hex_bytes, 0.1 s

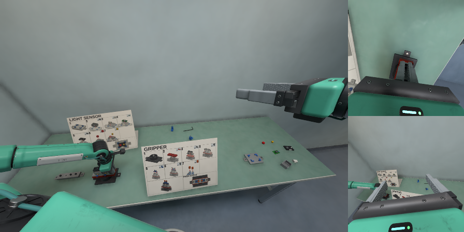R 201 131 256, -51 32 80, 86 11 51, 110. L -370 703 334, -1 100 0, 22 0 -98, 8. Base. Head 15 40. Camera 1638, 0 64 77, 100 0 0

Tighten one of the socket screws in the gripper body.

8008008008008008000007F480A800801805A79FFF800800800800800
